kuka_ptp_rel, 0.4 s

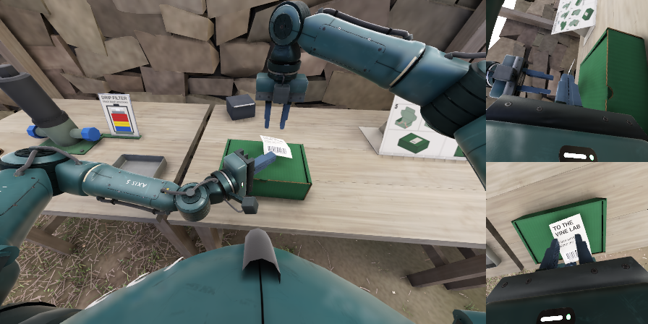R joints 100 16 -82 77 97 -103 63, 504 -51 962, 0 -1 -100, -3 -100 1, 31. L joints 71 40 -102 133 -32 -49 8, 409 -39 921, 67 -74 0, 0 0 -100, 0. Torso joints 276. Base. Head 4 45. Camera 110 6 1206, 70 5 -71, 8 -100 0

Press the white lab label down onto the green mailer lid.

R: PTP_REL {A1 -0.82, A2 0.25, A3 -0.28, A4 0.56, A5 -0.56, A6 0.69, A7 0.14}
L: PTP_REL {A1 -1.19, A2 6.54, A3 0.57, A4 -0.23, A5 -6.28, A6 12.75, A7 5.57}
L: GRIP(0.2)
